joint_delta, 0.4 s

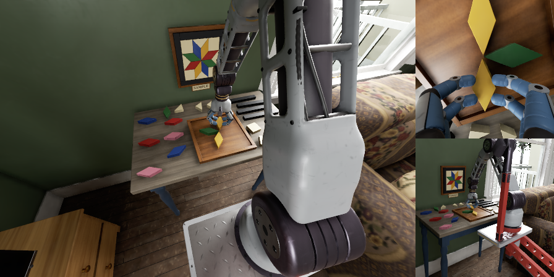R joints 6 33 115 0 32 -73, 798 -49 37, 0 0 -100, 39 92 0, 25, tips 19 -22 131, 18 19 131, -18 18 131, -18 -20 131. Torso joints 354. Camera 305 167 541, 62 -19 -76, -29 -96 0

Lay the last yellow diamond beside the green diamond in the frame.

R499517502500481506485t500514491i500478488m500479487r500522487
